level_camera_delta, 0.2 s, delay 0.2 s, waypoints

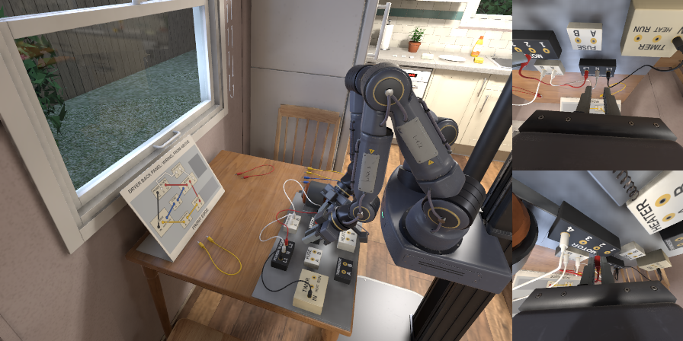R 247 755 811, -59 75 -29, 45 1 -90, 10. L 176 694 658, -55 80 26, -42 0 -91, 22. Base. Camera 837, 1 56 83, 100 -2 0

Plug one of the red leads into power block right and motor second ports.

R500512500500500500490 L500500500 B500500500
